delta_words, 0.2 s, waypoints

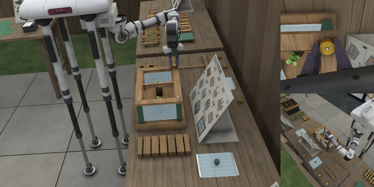R 100 868 1533, 1 100 -1, 98 -1 18, 26. Base. Camera 1058, -6 56 82, 99 11 0

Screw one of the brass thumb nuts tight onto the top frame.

R left 1 ccw 25 open 11 B500500500
